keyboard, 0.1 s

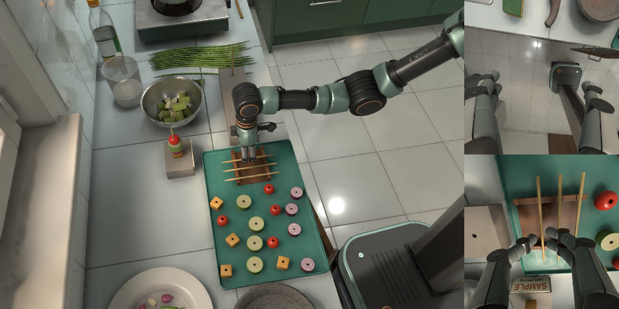R 17 954 658, 0 100 0, 14 0 -99, 13, tips 0 -16 146, 12 14 147, -12 14 147. L 361 736 28, 0 100 0, -25 0 97, 126, tips 0 75 145, 12 -74 147, -12 -74 147. Base. Camera 1014, -2 82 57, 100 3 0

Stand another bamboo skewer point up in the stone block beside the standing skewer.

R> a1 f8
